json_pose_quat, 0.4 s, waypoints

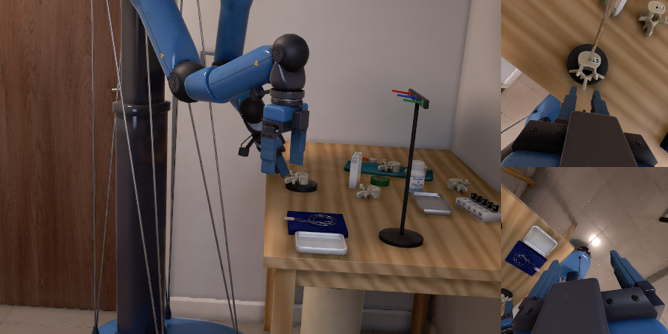R 594 -296 249, 0 0 -100, 0 -100 0, 94. L 263 214 62, 22 44 -87, 89 -46 -1, 30. Base. Camera 1273 -1354 584, -56 78 -27, 80 59 5
{"right": {"position": [0.594, -0.296, 0.249], "rotation": [0.000, -1.000, 0.000, 0.000], "gripper": 0.094}, "left": {"position": [0.263, 0.214, 0.062], "rotation": [0.136, -0.827, -0.500, -0.217], "gripper": 0.030}, "base": [0.000, 0.000, 0.000]}

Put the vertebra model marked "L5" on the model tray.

{"left": {"position": [0.269, 0.228, 0.037], "rotation": [0.136, -0.826, -0.501, -0.218]}}
